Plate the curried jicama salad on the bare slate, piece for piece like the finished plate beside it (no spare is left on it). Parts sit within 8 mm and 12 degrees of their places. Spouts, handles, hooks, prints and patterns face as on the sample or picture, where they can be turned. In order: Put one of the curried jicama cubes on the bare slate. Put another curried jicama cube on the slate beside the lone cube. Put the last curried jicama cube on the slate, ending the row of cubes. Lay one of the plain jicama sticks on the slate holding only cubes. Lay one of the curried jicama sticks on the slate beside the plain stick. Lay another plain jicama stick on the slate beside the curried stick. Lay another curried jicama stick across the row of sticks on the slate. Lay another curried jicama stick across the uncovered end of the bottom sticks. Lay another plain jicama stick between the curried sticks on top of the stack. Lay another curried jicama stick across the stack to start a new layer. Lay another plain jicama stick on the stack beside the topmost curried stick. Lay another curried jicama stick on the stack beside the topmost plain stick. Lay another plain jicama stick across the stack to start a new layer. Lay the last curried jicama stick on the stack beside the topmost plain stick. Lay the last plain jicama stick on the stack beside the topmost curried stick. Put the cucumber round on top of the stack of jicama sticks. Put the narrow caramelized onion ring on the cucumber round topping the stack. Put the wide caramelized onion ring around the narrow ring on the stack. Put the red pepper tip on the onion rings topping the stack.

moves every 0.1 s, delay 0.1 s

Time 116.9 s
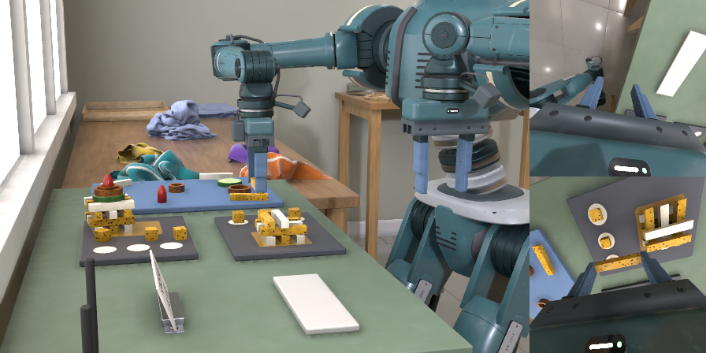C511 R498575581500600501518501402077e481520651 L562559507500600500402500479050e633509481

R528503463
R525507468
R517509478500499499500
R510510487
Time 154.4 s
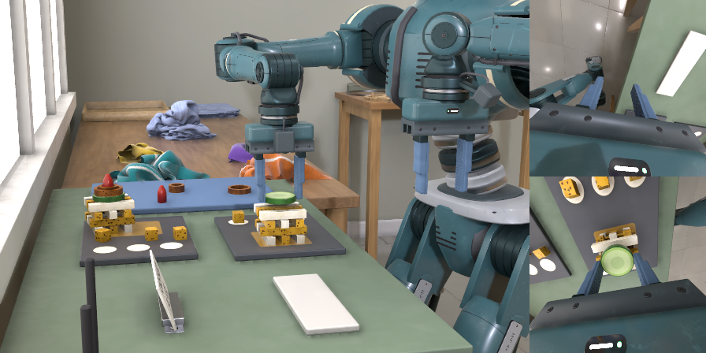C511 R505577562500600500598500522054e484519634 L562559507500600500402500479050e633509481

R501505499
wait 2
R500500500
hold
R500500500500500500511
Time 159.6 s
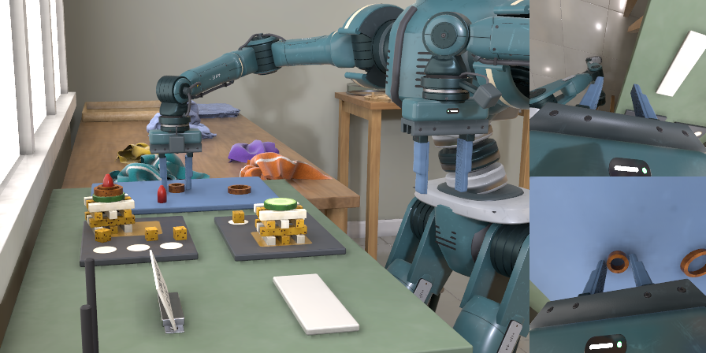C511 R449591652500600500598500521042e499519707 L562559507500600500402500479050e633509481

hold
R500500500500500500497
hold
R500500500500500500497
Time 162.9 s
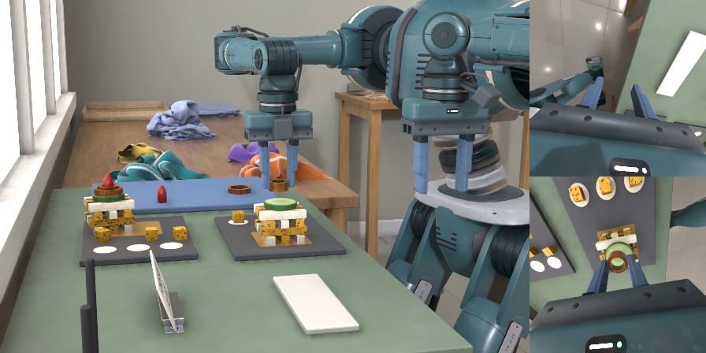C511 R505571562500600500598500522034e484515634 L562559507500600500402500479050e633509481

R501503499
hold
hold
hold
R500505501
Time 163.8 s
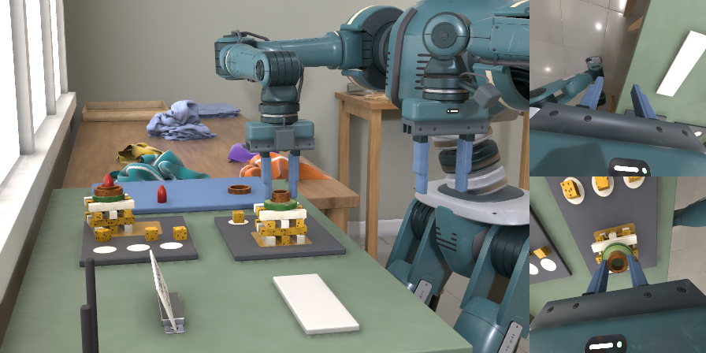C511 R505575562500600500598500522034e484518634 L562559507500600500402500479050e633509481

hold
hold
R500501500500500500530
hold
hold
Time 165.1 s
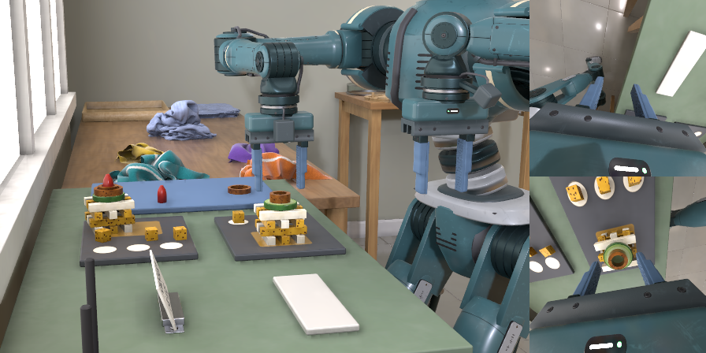C511 R504569566500600500598500522064e483515640 L562559506500600500402500479050e633509481

R488500550
R488505552500500500500
R488508552
R488509552
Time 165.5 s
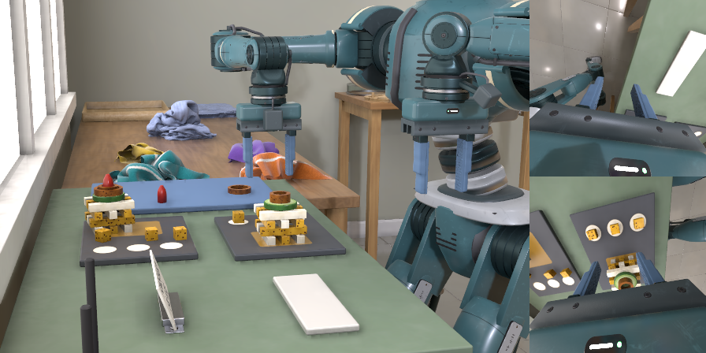C511 R499570587500600499598500522064e481515664 L562559507500600500402500479050e633509481

R488509552
R488509552e514499555
R488508552
R488508551
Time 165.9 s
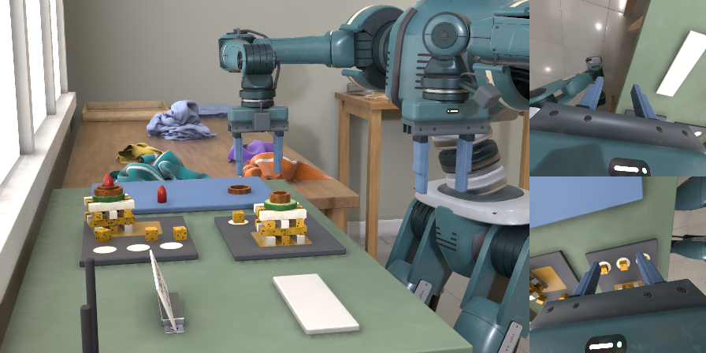C511 R494573610500600499598500522064e487516688 L562558507500600500402500479050e633508481

R488509551
R488509551500500501500
R488510551
R489511548
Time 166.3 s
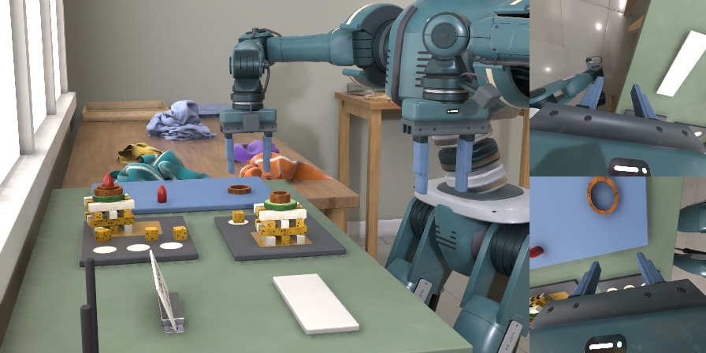C511 R489577632500600499598500522064e500516709 L562559507500600500402500479050e633508481

R489513542
R492514532
R495514520
R497511510
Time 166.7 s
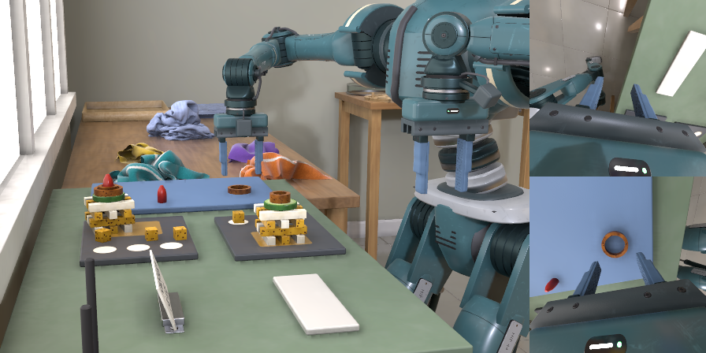C511 R485583648500600499598500522064e511515719 L562559507500600500402500479050e633508481

R499507504
hold
hold
hold
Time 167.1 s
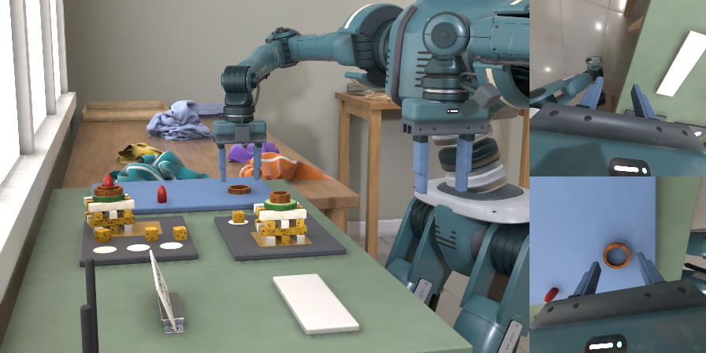C511 R485585650500600500598500522064e511516719 L562559507500600500402500479050e633508481

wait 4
R499508499
R499515499
R499514499
R499509500
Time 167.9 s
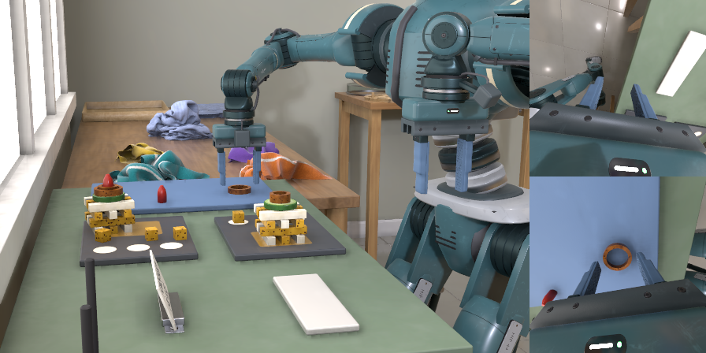C511 R484589650500600500598500522064e510517718 L562559507500600500402500479050e633508481

hold
hold
R501500500
hold
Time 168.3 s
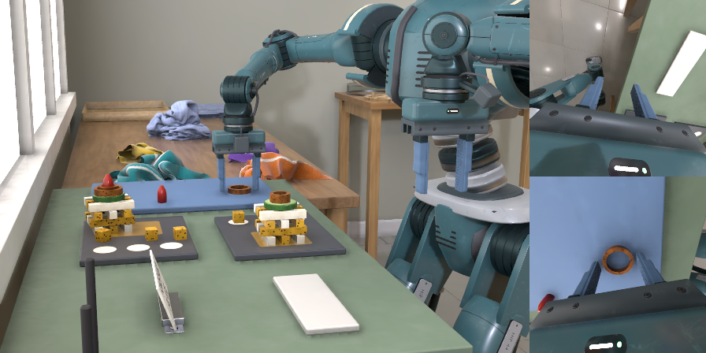C511 R484591650500600500598500522064e510517718 L562559507500600500402500479050e633508481

hold
hold
R500500500500501500497
hold
R500500500500500500496
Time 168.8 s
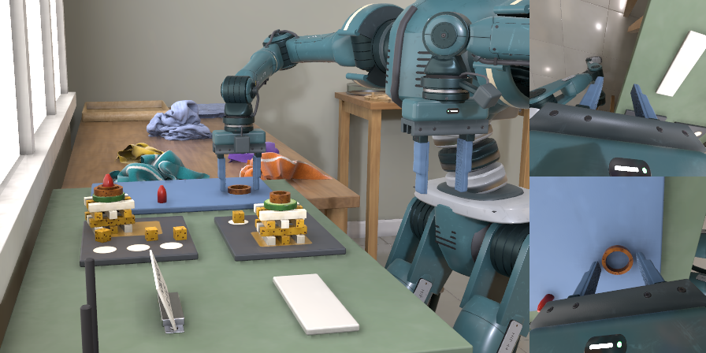C511 R484591650500600500598500521061e510517718 L562559507500600500402500479050e633508481

hold
R500500500500500500497
hold
R500500500500500500497
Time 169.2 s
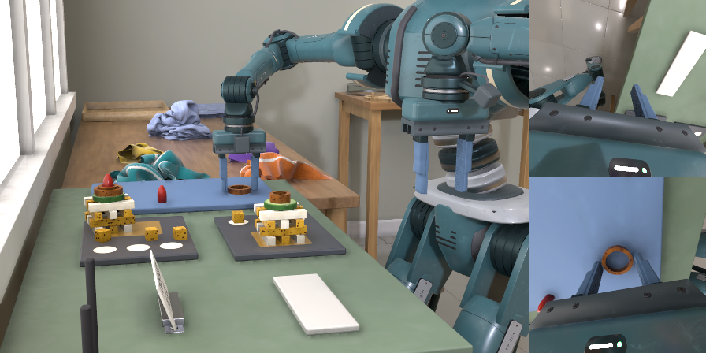C511 R484591650500600500598500521056e510517718 L562559507500600500402500479050e633508481

hold
R500500500500500500497
hold
hold
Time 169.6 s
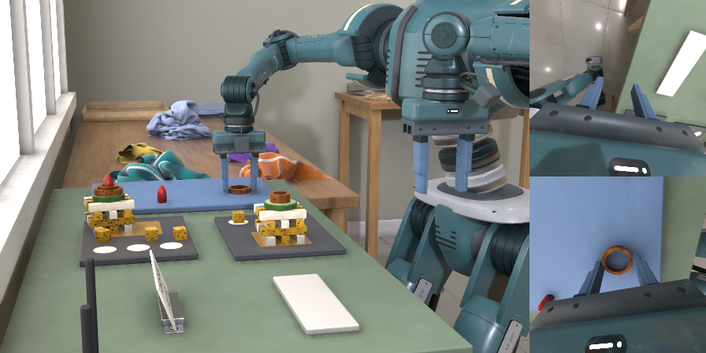C511 R484591650500600500598500521051e510517718 L562559507500600500402500479050e633508481

hold
R500495498500500500497
R501487493500500500496
R504480483500500500509
R507479470501500500497
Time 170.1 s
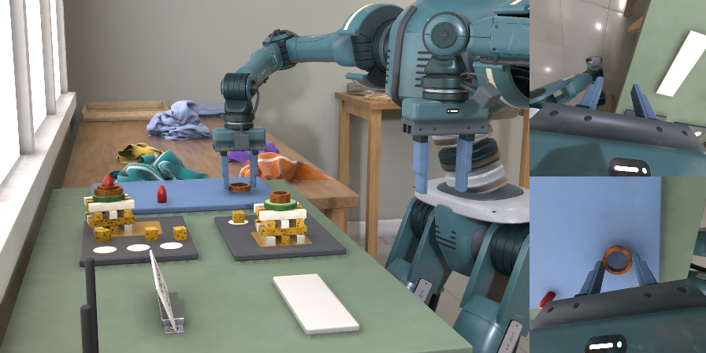C511 R485587648500600500598500521049e508517717 L562559507500600500402500479050e633508481

R510480459501499500496e469499470
R511483453500500500509
R512486451500500500509
R512488450500500499509
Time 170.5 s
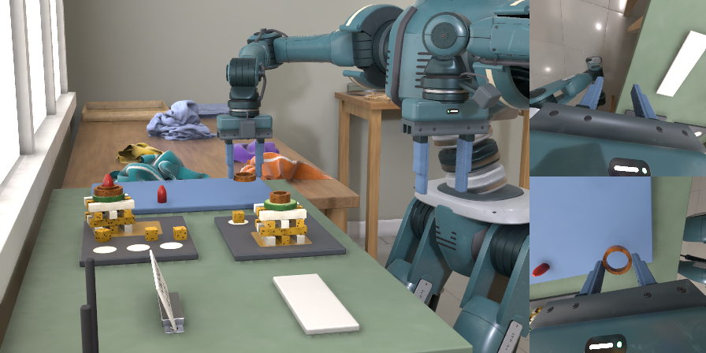C511 R489579630500600500598500521049e494517702 L562559507500600500402500479050e633509481

R512488449
R512488449
R512488449e480494448
R512488449 Le500500500
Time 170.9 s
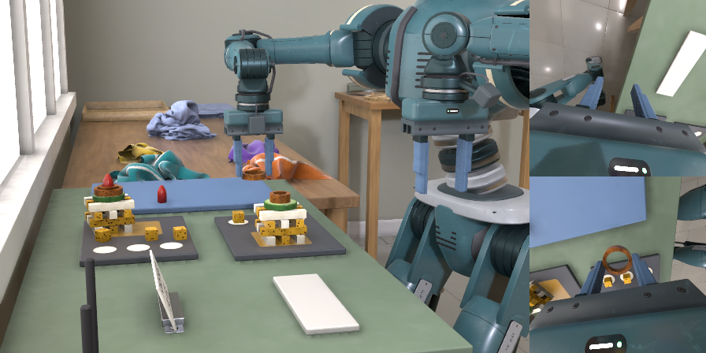C511 R494574608500600501598500521049e484516679 L562559507500600500402500479050e633509481

R512488450
R512488450
R512490450
R512490449
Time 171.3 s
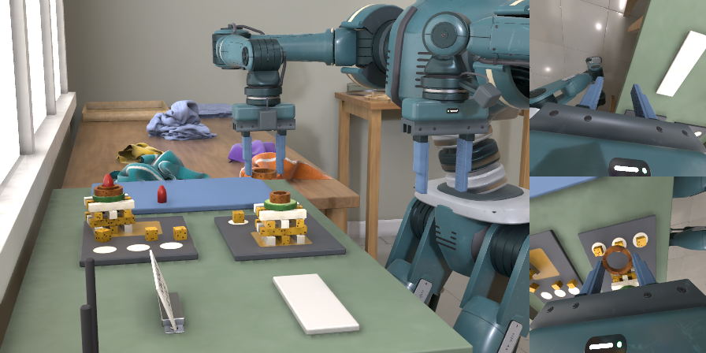C511 R499569586500600501598500521049e481513656 L562559507500600500402500479050e633509481

R512492451
R510497456
R508503466
R505508478
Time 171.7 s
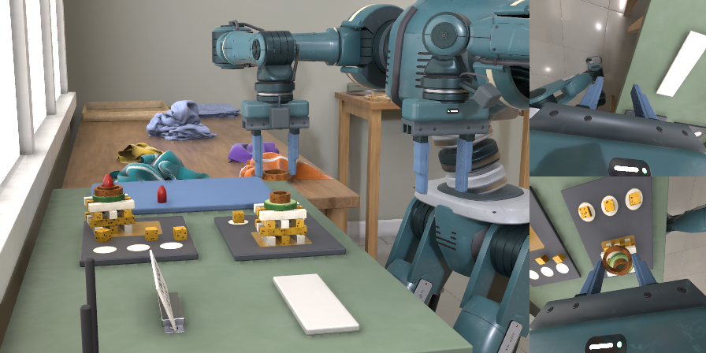C511 R504566566500600501598500521049e484513637 L562559507500600500402500479050e633509481

R502509489
R501506496
R500503499
hold
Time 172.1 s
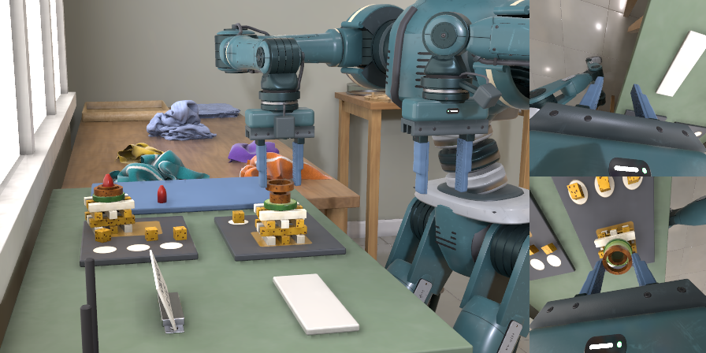C511 R505569561500600500598500521049e484514634 L562559507500600500402500479050e633509481

R500501500
hold
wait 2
R500501501
R500504501
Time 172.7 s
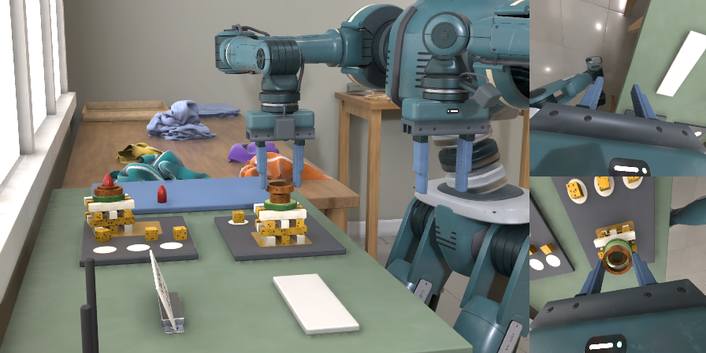C511 R505570561500600500598500521049e484514634 L562559507500600500402500479050e633509481

R500510501
R500514500
R500512500
R500506500
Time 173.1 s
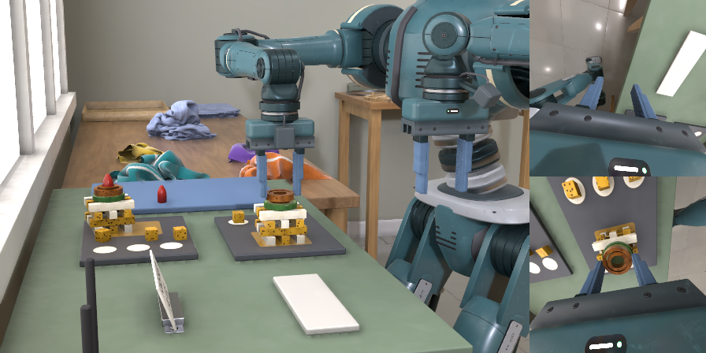C511 R505575562500600500598500521049e484517634 L562559507500600500402500479050e633509481

R500502500
hold
hold
R500501500500500499511
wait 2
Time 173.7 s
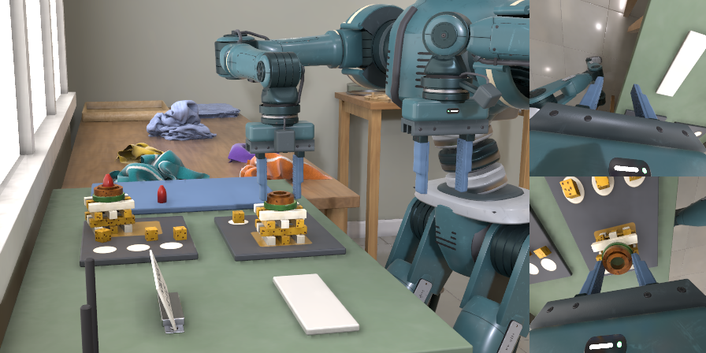C511 R505575562500600500598500521053e484517634 L562559507500600500402500479050e633509481

hold
R499494501
R498484502
R491480509
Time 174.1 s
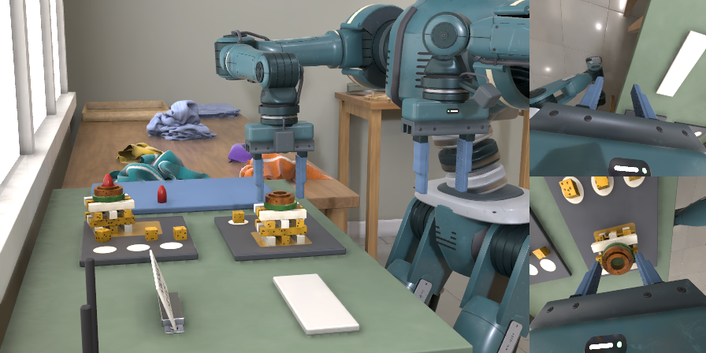C511 R505573562500600500598500521060e484516635 L562559507500600500402500479050e633509481

R480484522
R470491532
R466497536
R464502537
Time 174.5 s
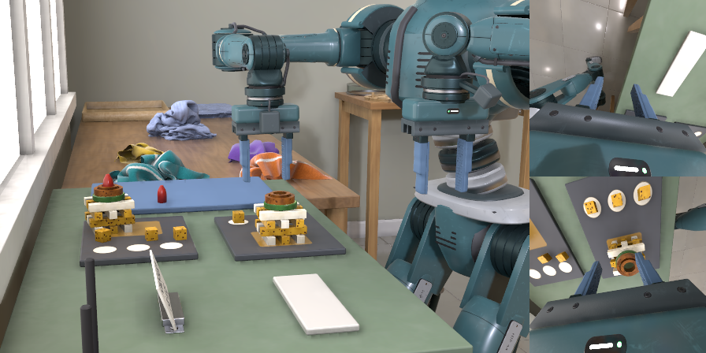C511 R495568572500600500598500521060e481514648 L562559507500600500402500479050e633509481

R464505537500500501500
R465506537
R465506537
R465506537
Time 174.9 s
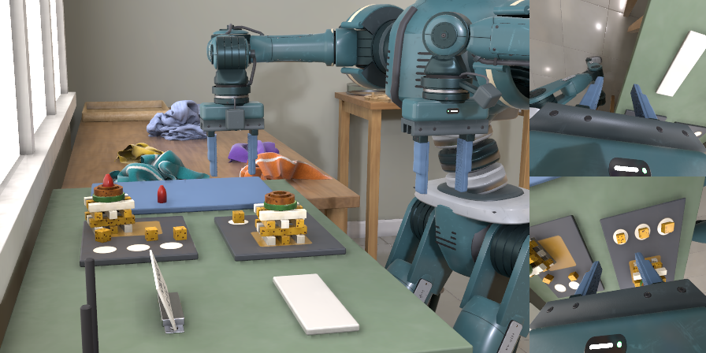C511 R480569588500600500598500521060e481515666 L562559507500600500402500479050e633509481

R464506537
R464505537
R464505537
R465506537
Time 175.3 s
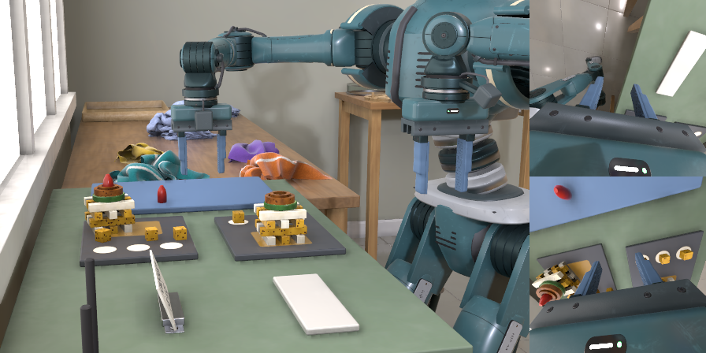C511 R465572604500600500598500521060e484516679 L562559507500600500402500479050e633509481

R465507537
R467509535
R470512531
R477513524e503500508
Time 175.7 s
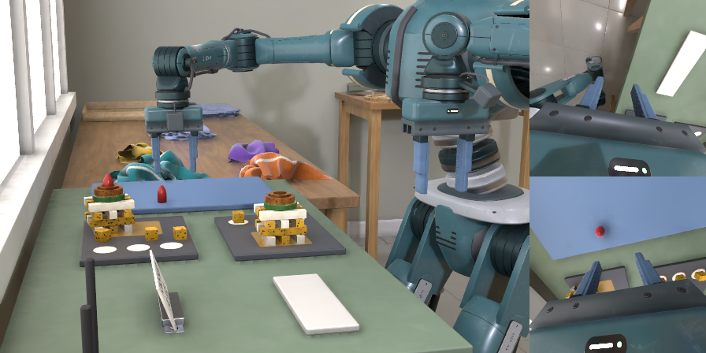C511 R450575620500600500598500521060e486517686 L562559507500600500402500479050e633509481

R485513516
R492509508
R497506503
hold
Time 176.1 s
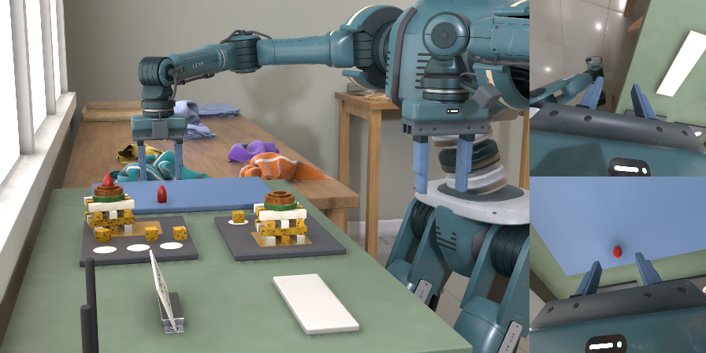C511 R444580626500600500598500521060e487518688 L562559507500600500402500479050e633509481

R500501500
hold
hold
R501511500499500500471
R502521500
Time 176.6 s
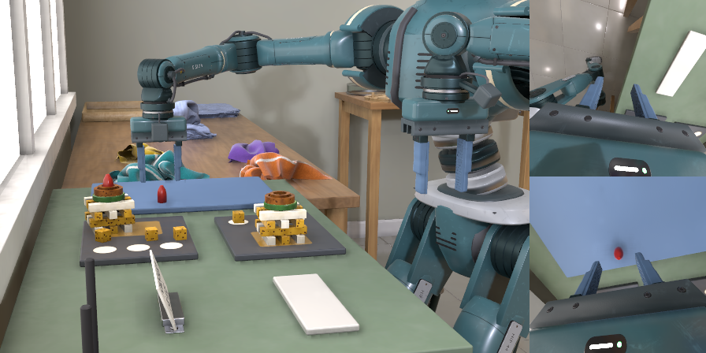C511 R444581626500600500598500521060e487518688 L562559507500600500402500479050e633509481

R501519501
R500510500
hold
hold
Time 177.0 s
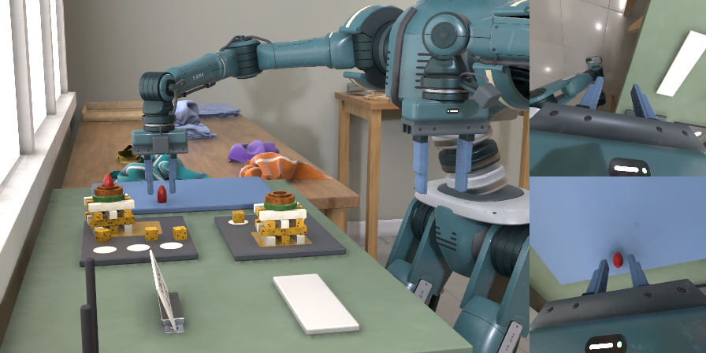C511 R445588626500600500598500521031e487521688 L562559507500600500402500479050e633509481

R500500500
hold
R500500500500500500497
R500500500500500500496
hold
R500500500500500500497
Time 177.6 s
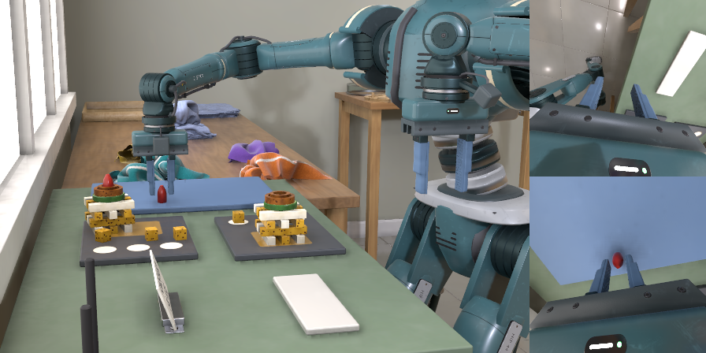C511 R445588626500600500598500521027e487521688 L562559507500600500402500479050e633509481

hold
R500500500500500500497
hold
R500500500500500500497
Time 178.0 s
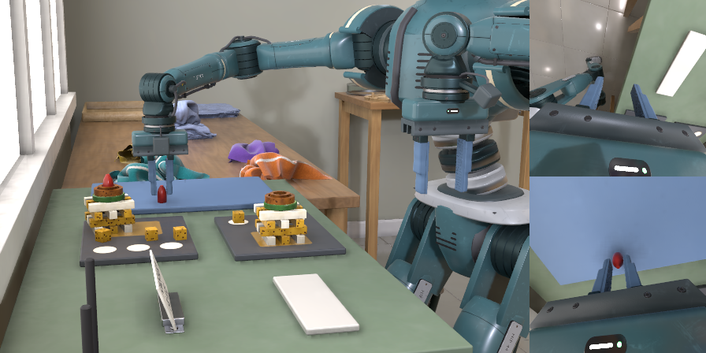C511 R445588626500600500598500521021e487521688 L562559507500600500402500479050e633509481

hold
R500500500500500500497
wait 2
R501498499
R503491497
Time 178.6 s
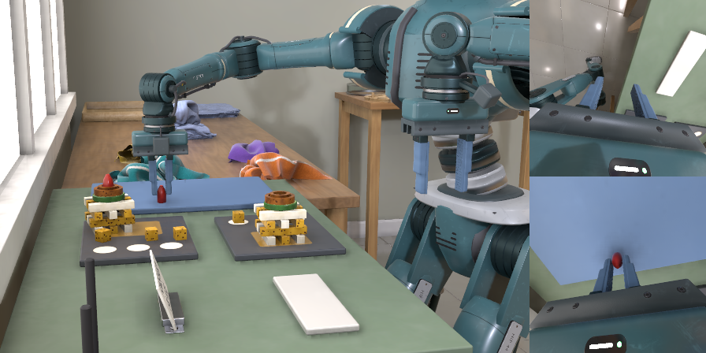C511 R445588626500600500598500521018e487520688 L562559507500600500402500479050e633509481

R507482493
R516478483
R526478473
R531481467
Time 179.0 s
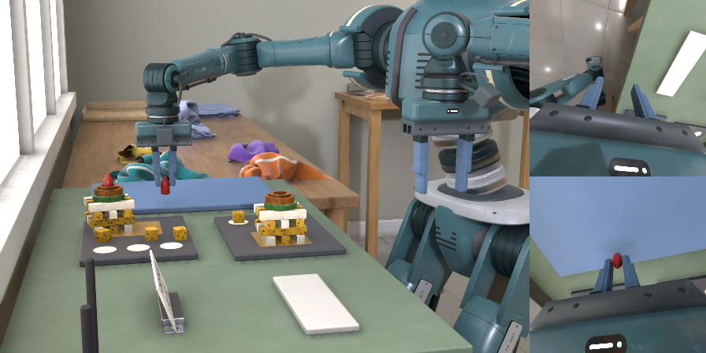C511 R450580621500600499598500521018e486518686 L562559507500600500402500479050e633509481

R533485465
R534487464
R535488463
R535488463
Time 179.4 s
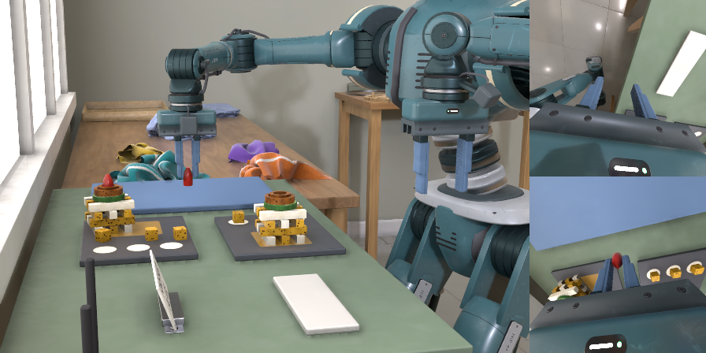C511 R464574605500600499598501521018e483516677 L562559507500600500402500479050e633509481

R534488464
R535488463e494491465
R535488464e497490464
R534488464e497493463
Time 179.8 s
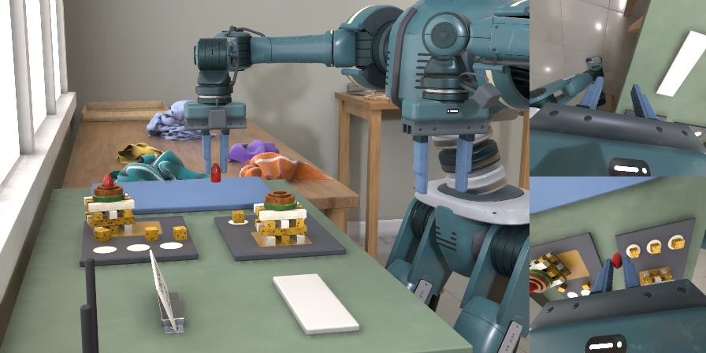C511 R479568589499600500598501521018e481513663 L562559507500600500402500479050e633509481

R534489464500500499500e500496461
R534490464
R534491464
R532495466
